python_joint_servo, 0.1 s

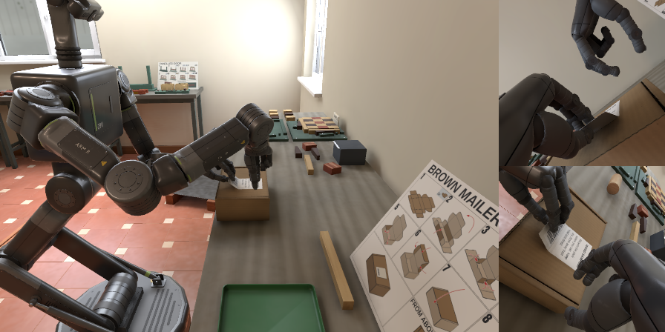R joints 64 29 -43 77 83 -89 -55, 547 -140 913, 7 -3 -100, 1 100 -3, 36, tips 15 21 124, 23 72 126, 6 72 125, -10 40 66, -22 39 59. L joints 21 2 -61 107 -61 -73 60, 470 -44 880, 76 9 -65, -65 4 -76, 0, tips 15 -39 124, 24 -51 125, 6 -50 125, -10 -43 56, -22 -41 51. Torso joints 264. Base. Camera 541 -955 1304, -1 92 -39, 100 0 -2
right.servo_j([1.126, 0.500, -0.750, 1.347, 1.446, -1.550, -0.955])
right.gripper.move(0.036)
right.move_thumb(0.015, 0.021, 0.124)
right.move_index(0.023, 0.072, 0.126)
right.move_middle(0.006, 0.072, 0.125)
right.move_ring(-0.010, 0.040, 0.066)
right.move_little(-0.022, 0.039, 0.059)
left.servo_j([0.363, 0.043, -1.067, 1.871, -1.065, -1.266, 1.044])
left.gripper.move(0.000)
left.move_thumb(0.015, -0.039, 0.124)
left.move_index(0.024, -0.051, 0.125)
left.move_middle(0.006, -0.050, 0.125)
left.move_ring(-0.010, -0.043, 0.056)
left.move_little(-0.022, -0.041, 0.051)
torso.move(0.264)
base.move(0.000, 0.000, 0.000)

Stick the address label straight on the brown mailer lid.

right.servo_j([1.128, 0.430, -0.779, 1.337, 1.403, -1.516, -0.910])
right.move_index(0.024, 0.072, 0.126)
right.move_little(-0.021, 0.039, 0.059)
left.servo_j([0.363, 0.043, -1.068, 1.872, -1.065, -1.267, 1.042])
left.move_thumb(0.014, -0.049, 0.120)
left.move_index(0.023, -0.047, 0.124)
left.move_middle(0.006, -0.046, 0.123)
left.move_ring(-0.010, -0.044, 0.056)
left.move_little(-0.021, -0.041, 0.052)
